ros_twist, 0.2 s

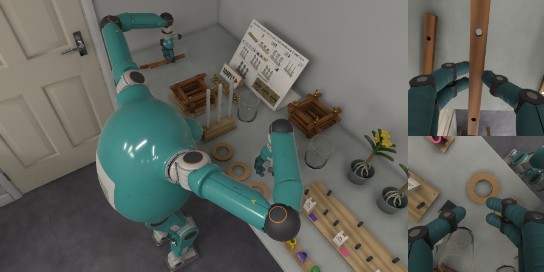R 305 -313 206, -1 -1 -100, -70 71 0, 25, tips 0 -22 146, 12 21 147, -12 20 146. L 371 592 99, -1 1 -100, -3 -100 -1, 12, tips 0 15 145, 12 -14 147, -12 -14 147. Base. Camera -232 -705 1178, 34 53 -78, 85 -53 1

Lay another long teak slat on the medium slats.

right_twist: {linear: {x: 0.000, y: 0.000, z: 0.000}, angular: {x: 0.00, y: 0.00, z: 0.00}}
right_gripper: {position: 0.025}
right_thumb: {thumb_x: 0.000, thumb_y: 0.000, thumb_z: 0.000}
right_index: {index_x: 0.000, index_y: 0.000, index_z: 0.000}
right_middle: {middle_x: 0.000, middle_y: 0.000, middle_z: 0.000}
left_twist: {linear: {x: 0.032, y: -0.099, z: 0.144}, angular: {x: 0.01, y: -0.02, z: -0.54}}
left_gripper: {position: 0.000}
left_thumb: {thumb_x: 0.000, thumb_y: 0.000, thumb_z: 0.000}
left_index: {index_x: 0.000, index_y: 0.000, index_z: 0.000}
left_middle: {middle_x: 0.000, middle_y: 0.000, middle_z: 0.000}
cmd_vel: {linear: {x: 0.000, y: 0.000}, angular: {z: 0.00}}
